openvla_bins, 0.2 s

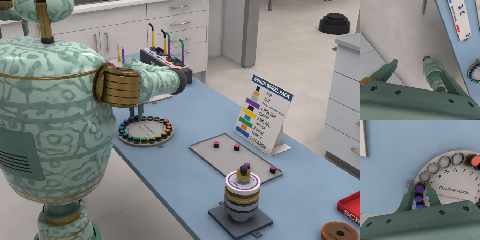R -181 -18 1885, 0 88 47, 83 26 -49, 32. L -677 -338 1843, 0 88 47, 98 9 -18, 110. Base. Camera 911, 0 -88 -47

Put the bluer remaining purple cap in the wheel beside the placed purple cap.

128 124 126 128 128 128 74 128 128 128 128 128 128 255 128 128 128
